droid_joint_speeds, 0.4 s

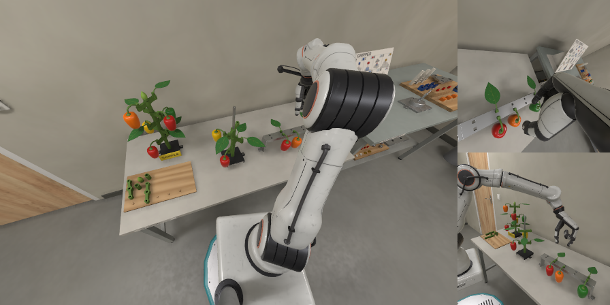R joints 21 21 85 -40 61 12, 644 -287 298, -23 -3 -97, 73 -67 -15, 32, tips 21 30 177, 22 103 178, 8 62 106, -14 57 93, -30 56 85. Torso joints 463. Base. Camera 16 149 802, 60 -6 -80, -9 -100 0

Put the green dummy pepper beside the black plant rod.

[0.23, 0.40, -0.16, -0.28, -0.26, 0.97, 0.77, 0.000, 0.000, 0.000, 0.000, 0.000, 0.000, 0.000, 0.000, 0.000, 0.000, 0.000, 0.000, 0.000, 0.000, 0.000, 0.000, 0.000, 0.000, 0.000]
